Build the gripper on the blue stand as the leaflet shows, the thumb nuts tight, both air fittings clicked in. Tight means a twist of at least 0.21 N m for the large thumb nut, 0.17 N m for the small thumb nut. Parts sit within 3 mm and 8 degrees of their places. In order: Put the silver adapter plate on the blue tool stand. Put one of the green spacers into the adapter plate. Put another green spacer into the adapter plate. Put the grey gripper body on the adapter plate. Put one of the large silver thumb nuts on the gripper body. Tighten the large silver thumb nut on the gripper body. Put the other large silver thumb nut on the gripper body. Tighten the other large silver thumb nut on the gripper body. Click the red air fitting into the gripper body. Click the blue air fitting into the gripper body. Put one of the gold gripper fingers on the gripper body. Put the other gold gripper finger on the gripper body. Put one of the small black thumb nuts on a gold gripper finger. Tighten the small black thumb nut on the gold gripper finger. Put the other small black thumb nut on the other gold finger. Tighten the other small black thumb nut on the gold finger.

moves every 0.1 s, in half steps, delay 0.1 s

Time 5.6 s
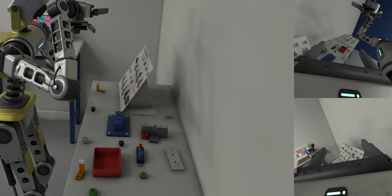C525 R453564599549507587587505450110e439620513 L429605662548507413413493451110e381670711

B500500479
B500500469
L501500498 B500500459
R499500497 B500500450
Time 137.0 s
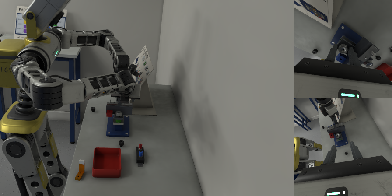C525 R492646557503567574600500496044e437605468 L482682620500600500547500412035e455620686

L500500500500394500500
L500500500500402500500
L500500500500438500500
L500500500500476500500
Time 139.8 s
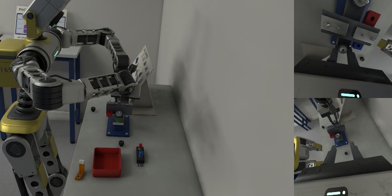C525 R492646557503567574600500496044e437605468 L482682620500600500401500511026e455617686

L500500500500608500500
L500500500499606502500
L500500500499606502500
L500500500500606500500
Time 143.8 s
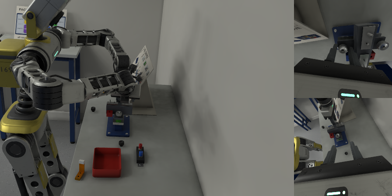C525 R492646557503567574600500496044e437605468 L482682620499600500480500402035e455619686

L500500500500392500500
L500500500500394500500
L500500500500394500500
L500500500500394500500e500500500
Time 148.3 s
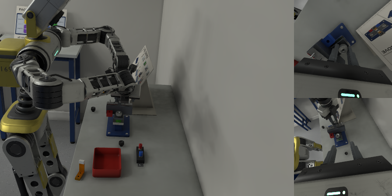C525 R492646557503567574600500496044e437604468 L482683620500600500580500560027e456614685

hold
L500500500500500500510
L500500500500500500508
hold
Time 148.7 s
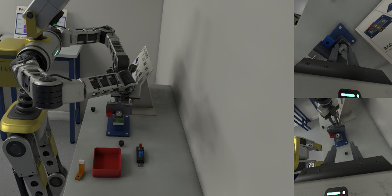C525 R492646557503567574600500496044e437604468 L482683620500600500583500556032e456614685

hold
L500500500500492500500
L500500500500456500500
L500500500500418500500
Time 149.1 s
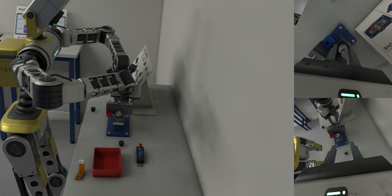C525 R492646557503567574600500496044e437604468 L482682620500600500582500558035e456614685

L500500500500398500500e501500498
L500500500500394500500
L500500500500394500500
L500500500500394500500
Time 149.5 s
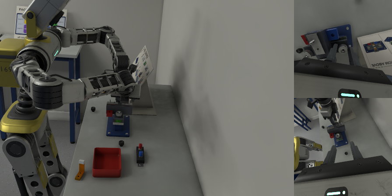C525 R492646557503567574600500496044e437604468 L482683620500600500528500596035e456615685

L500500500500394500500
L500500500500394500500e501500498
L500500500500392500500
L500500500500392500500
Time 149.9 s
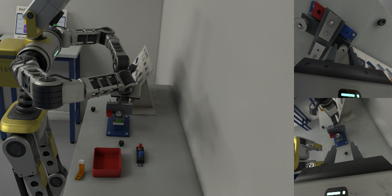C525 R492646557503567574600500496044e437604468 L482683620500600500452500588035e456616685

L500500500500394500500
L500500500500394500500
L500500500500394500500e499500502
L500500500500394500500
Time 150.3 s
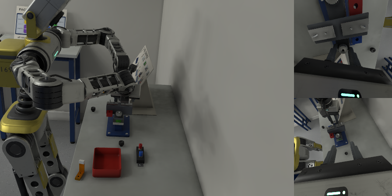C525 R492646557503567574600500496044e437604468 L482682620500600500404500528035e456617686

L500500500500394500500
L500500500500394500500
L500500500500394500500
L500500500500394500500e500500500
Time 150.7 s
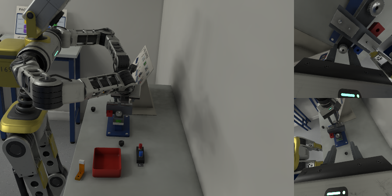C525 R492646557503567574600500496044e437604468 L482682620499600500412500452035e455618686

L500500500500394500500
L500500500500394500500
L500500500502394501500
L500500500502394501500
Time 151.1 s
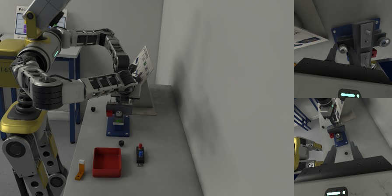C525 R492646557503567574600500496044e437605468 L482683620500600500481500402035e455619686

L500500500501394498500
L500500500501394498500e500500500
L500500500500394500500
L500500500500394500500
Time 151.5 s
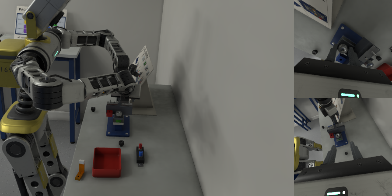C525 R492646557503567574600500496044e437604468 L482682620500600500547500412035e455620686

L500502500500394500500
L500500500500400500500
L500500500500436500500
L500500500500476500500
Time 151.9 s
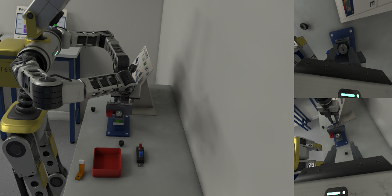C525 R492646557503567574600500496044e437604468 L482683620500600500595500469035e455621686

hold
hold
L500500500500500500465
hold
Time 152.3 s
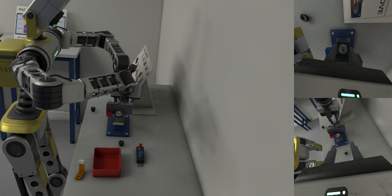C525 R492646557503567574600500496044e437604468 L482683620500600500598500479035e455622686

hold
hold
L500500500500508500500
L500500500500544500500
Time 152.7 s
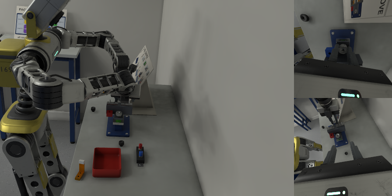C525 R492646557503567574600500496044e437604468 L482683620500600500598500479026e455622686

L500500500500584500500e502486501
L500500500500602500500
L500500500500606500500
L500500500500606500500
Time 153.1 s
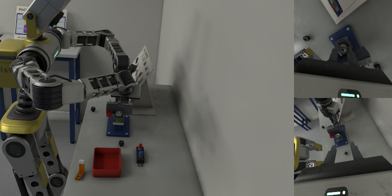C525 R492646557503567574600500496044e437605468 L482683620500600500561500421026e455620686

L500500500500606500500
L500500500500606500500
L500500500500608500500
L500500500500608500500
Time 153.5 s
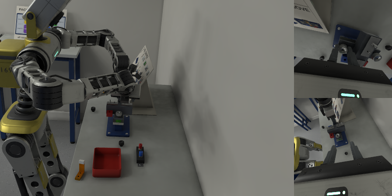C525 R492646557503567574600500496044e437605468 L482683620500600500498500400026e455619686

L500500500500606500500e502490497
L500500500500606500500
L500500500500606500500
L500500500500606500500
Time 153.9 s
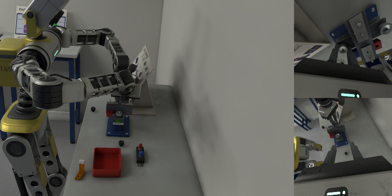C525 R492646557503567574600500496044e437604468 L482683620500600500428500431026e455618686

L500500500500606500500
L500500500500606500500
L500500500500608500500
L500500500500608500500e502492497
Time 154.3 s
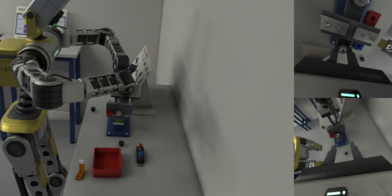C525 R492646557503567574600500496044e437604468 L482683620500600500400500501026e455617686

Re500506500 L500500500500606500500
L500500500500606500500e502494497
L500500500500606500500
L500500500500608500500
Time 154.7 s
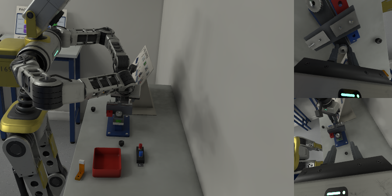C525 R492646557503567574600500496044e437604468 L482683620500600500430500571026e455616686

L500500500500608500500
L500500500500608500500
L500500500500610500500
L500500500500610500500
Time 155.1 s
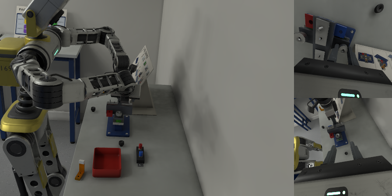C525 R492646557503567574600500496044e437604468 L482683620500600500500500600028e456616686

L500500500500610500500
L500500500500610500500
L500500500500602500500e504488498
L500500500500564500500
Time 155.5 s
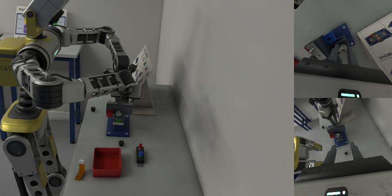C525 R492646557503567574600500496044e437604468 L482683620500600500570500571028e456615685

L500500500500526500500
hold
L500500500500502500500
L500500500500502500510
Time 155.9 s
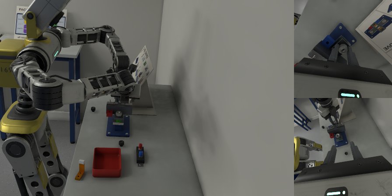C525 R492646557503567574600500496044e437605468 L482683620500600500582500557027e456614685

L500500500500502500508
hold
hold
hold
hold
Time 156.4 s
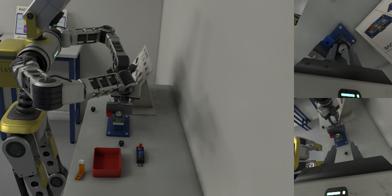C525 R492646557503567574600500496044e437605468 L482683620500600500583500556037e456614685

hold
hold
hold
R509524496500508500500 L500474500
R521550491500516500497 L500452500500496500497
